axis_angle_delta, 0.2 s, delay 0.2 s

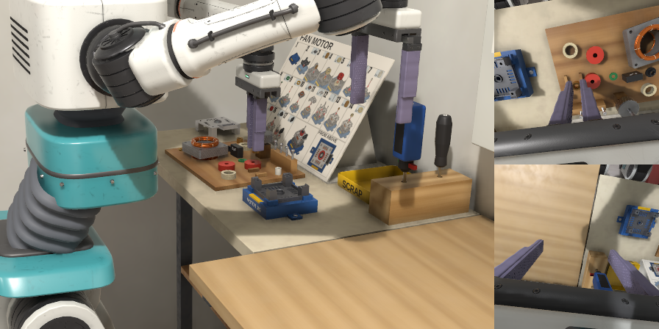R 480 -225 258, 0 0 -100, 0 100 0, 128. L 447 183 78, 0 1 -100, 0 100 1, 15. Base. Camera -267 -1302 575, 40 86 -31, 91 -42 2

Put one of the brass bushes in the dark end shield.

right position: 0.0 0.0 0.0
left position: -1.5 -9.6 0.2; rotation: -0.97 -0.02 -0.24 0.3; gripper: 0.0
base: 0.0 0.0 0.0
